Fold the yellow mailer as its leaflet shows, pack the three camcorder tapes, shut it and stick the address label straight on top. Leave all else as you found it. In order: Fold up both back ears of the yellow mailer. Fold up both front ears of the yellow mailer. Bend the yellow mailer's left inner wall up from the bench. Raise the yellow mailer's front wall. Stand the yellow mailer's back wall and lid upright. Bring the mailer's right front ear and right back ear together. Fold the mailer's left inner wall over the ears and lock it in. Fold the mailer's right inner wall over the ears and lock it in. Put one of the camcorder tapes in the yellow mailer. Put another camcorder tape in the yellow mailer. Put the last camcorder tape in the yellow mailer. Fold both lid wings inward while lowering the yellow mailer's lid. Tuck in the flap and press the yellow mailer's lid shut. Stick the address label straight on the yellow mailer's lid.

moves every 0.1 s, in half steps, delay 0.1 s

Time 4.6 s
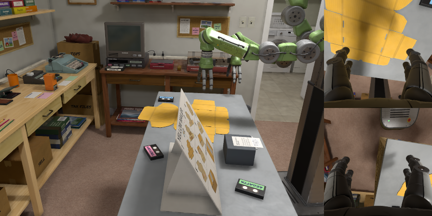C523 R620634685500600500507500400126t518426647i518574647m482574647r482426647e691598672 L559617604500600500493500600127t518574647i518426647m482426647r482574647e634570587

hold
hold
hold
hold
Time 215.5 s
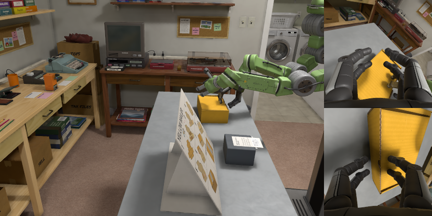C523 R590642598457590500410457501042t518471647i518529647m482529647r482471647e688604621 L557619590467548582575461553030t519523647i518477647m482477647r482522647e655593532

R503436500i500499500m500499500 L514502403485498538500
R503430500i500502500m500502500 L515500384480496544500
R501438499i500503500m500503500 L516502380476496545500
R500454500 L513502380476496545500
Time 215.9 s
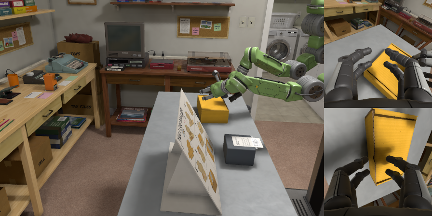C523 R590630598457590500410457501041t518471647i518528647m482527646r482471647e685599620 L559619568453546575581490558030t519523647i518477647m482477647r482523647e667599527

R501478501 L512504382473496543500
L515504382470496543500
L516504383468496541500
R501498501 L522504383468496539500
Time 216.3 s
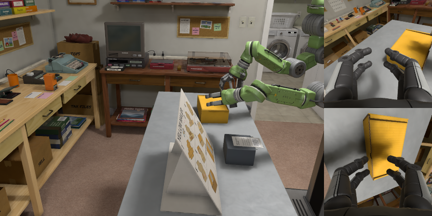C523 R590626598458591500409458501043t518471647i518529647m482529646r482471647e684598620 L561620542436542564577527558030t519523647i518477647m482477647r482523647e675603523

L533502385467494537500
L548502390464492537500
L562502400462492536500
L573502407462492533500
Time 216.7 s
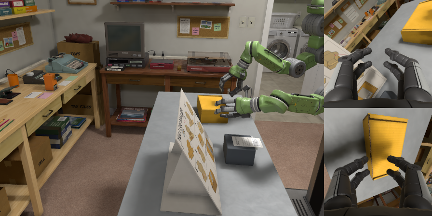C523 R589626598458591500409458501043t518471647i518530647m482529646r482471647e684598620 L568621517423537551562561549030t519523647i518477647m482477647r482523647e685608524

L580504408461492532500
L580504411459492531500
L580504411458490529500
L579504409458488526500
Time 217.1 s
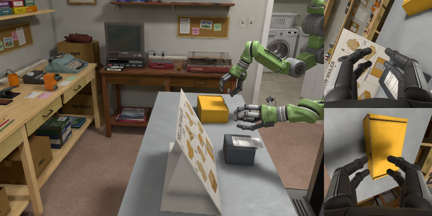C523 R590626598458591500409458501043t518471647i518530647m482529646r482471647e684598620 L587621495411530534540587528030t519523647i518477647m482477647r482523647e695611529

L579504409456488525500
L577504414459488522500
L565504427466490517500
L547502448472492513500
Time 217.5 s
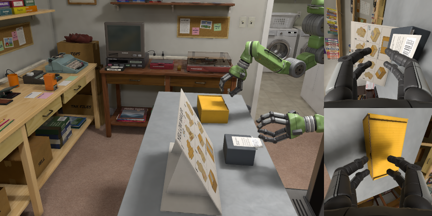C523 R590626598458591500409458501043t518471647i518530647m482529646r482471647e684598620 L601622478405523520525597506030t519523647i518477647m482477647r482523647e697613533

L525500472
L509498492496498502500
hold
L501498501
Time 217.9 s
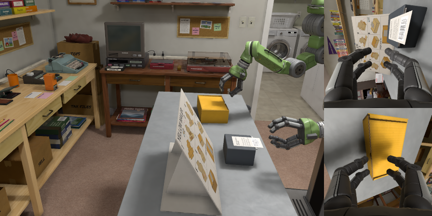C523 R589626598458591500409458501043t518471647i518530647m482529646r482471647e684598620 L605622472403521516520598497030t519523647i518477647m482477647r482523647e697614533

hold
hold
R503498503
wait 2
L503496503
B500494502
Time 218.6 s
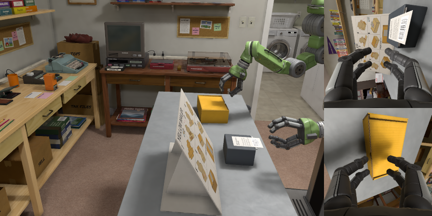C523 R590626598458591500409458501043t518471647i518530647m482529646r482471647e684598620 L605622472403521515521598497030t519523647i518477647m482477647r482523647e697614533

B502481505
B503466509
B504457512
B504459511
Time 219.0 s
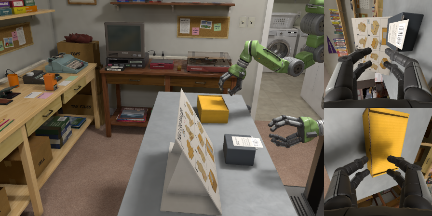C523 R589626606458591500409458499043t518471647i518530647m482529646r482471647e684598631 L608622481403521513521598498030t519523647i518477647m482477647r482523647e699613545

L502496507 B503470508
B501486504
hold
hold
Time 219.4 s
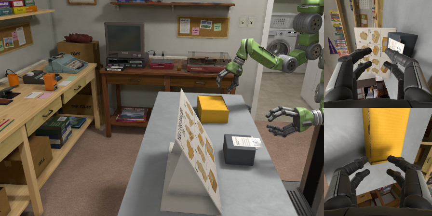C523 R589626614458591498409458497043t518471647i518530647m482529646r482471647e683598639 L609622489403521512521598498030t519523647i518477647m482477647r482523647e699614552

hold
hold
hold
hold
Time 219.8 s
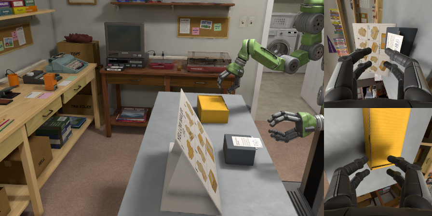C523 R589626613458591499409458497043t518471647i518530647m482529646r482471647e683598638 L610622488403521512521598498030t519523647i518477647m482477647r482523647e699614552

hold
hold
hold
L504500493
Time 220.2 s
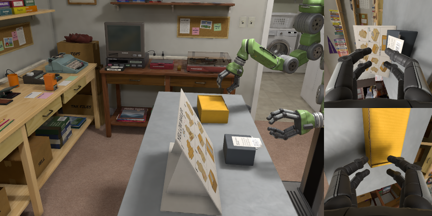C523 R589626613458591499409458497043t518471647i518530647m482529646r482471647e683598639 L610622488403521512521598498030t519523647i518477647m482477647r482523647e699614552

L505498497500498500500
hold
L504498504
hold
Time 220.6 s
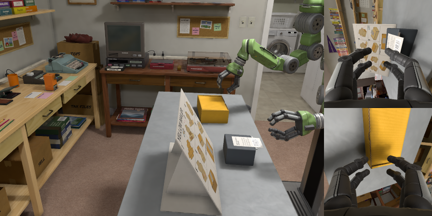C523 R589626613458591499409458497043t518471647i518530647m482529646r482471647e683598638 L610622487403521511521598498030t519523647i518477647m482477647r482523647e699614552

hold
Re504490501 L501516501t500497500i500503500m500503500r500497500e500488500
L501534501t500498499i500503499m500503499
L502552504t500493498i500510497m500509497r500491497
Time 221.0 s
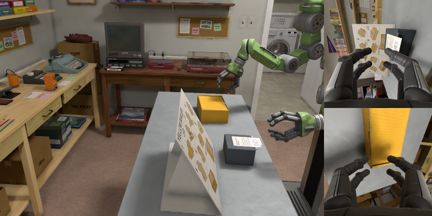C523 R589626613458591499409458497043t518471647i518530647m482529646r482471647e683597639 L610627487403521511521598498025t519521646i518480646m482479646r482520646e699612552

L503564505t500497500i500503500m500503500r500497500
L499566507499502501500t500496499i500506498m500506498r500494498
L492562506t500501501i500498501m500498501r500502501
L478540507t500498499i500504499m500503499r500496499
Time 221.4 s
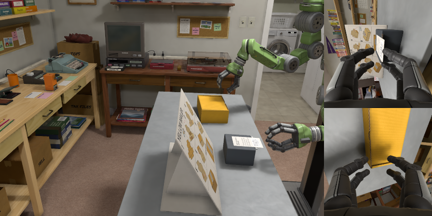C523 R589626613458591499409458497043t518471647i518530647m482529646r482471647e683597639 L609639488403520512520598498017t519517646i518485645m482484645r482515645e699615551

L468516506t500494499i500509498m500508498r500492498
L468500506t500497501i500501501m500502501r500498501
L476498506t500498500i500502500m500502500r500498500
L486498504t500502501i500496502m500497502r500503502
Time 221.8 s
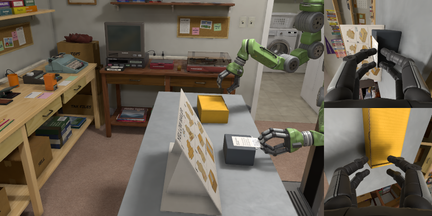C523 R589626613458591499409458497043t518471647i518530647m482529646r482471647e683597639 L602642489403520512520598498010t519514646i518488645m482487645r482512645e698616549

hold
Lt500501501
Lt500499501i500501501m500501501r500499501
Lt500496500i500504500m500504500r500496500
Lt500495500m500504500r500495500
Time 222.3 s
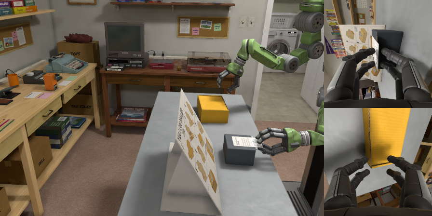C523 R589626613458591499409458497043t518471647i518530647m482529646r482471647e683597639 L601642489403520512520598498009t519512647i518488647m482488646r482512647e698616549

Lt500495500i500505500m500505500r500495500
Lt500495500i500505500m500504500r500495500
Lt500495500m500504500r500495500
Lt500495500i500501500m500505500r500496500
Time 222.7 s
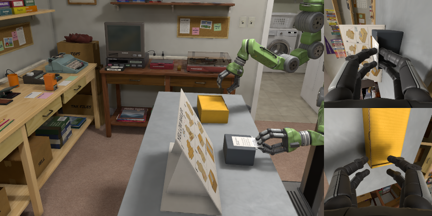C523 R589626613458591499409458497043t518471647i518530647m482529646r482471647e683597639 L601642489403520512520598498000t519507647i518491647m482491647r482507647e698616549

Lt500499499i500503499m500502499r500498499
Lt500495496i500510495m500509495r500491495
Lt500490494i500518491m500516491r500484491
Lt500487493i500520490m500519490r500481489
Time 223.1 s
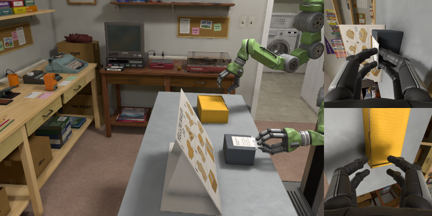C523 R589626613458591499409458497043t518471647i518530647m482529646r482471647e683597639 L601642489403520512520598498000t519506646i518493646m482493646r482506646e698616549

L504496501499500499500t500488494r500481490
L504490501498500493500
L503482503498500487500i500518491r500482491
L500470503499500483500
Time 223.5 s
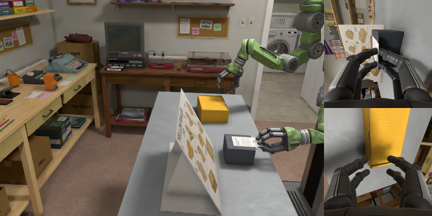C523 R589626613458591499409458497043t518471647i518530647m482529646r482471647e683597639 L601640489404526512526596497000t519505645i518494646m482493646r482505646e698615549

L497458503497500479500
L493450502497500479500r500483491
L490444502498500482500
L487442502499500489500
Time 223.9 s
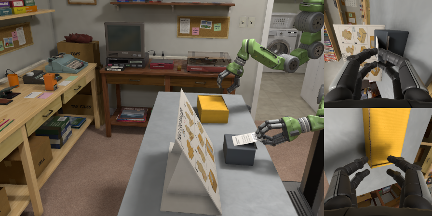C523 R589626613458591499410458497043t518471647i518530647m482529646r482471647e683597639 L599629490409540511539592495000t519505645i518494646m482493646r482505646e698612548

L486438504
L489436503
L496438502
L500460503
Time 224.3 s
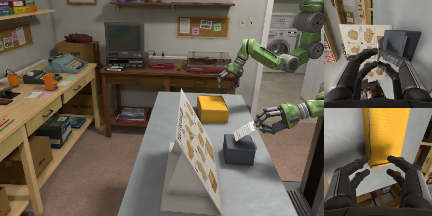C523 R589626613458591499409458497043t518471647i518530647m482529646r482471647e683597639 L597618490409541511540591496000t519505645i518494646m482493646r482505646e696609546

hold
L501496501
hold
hold
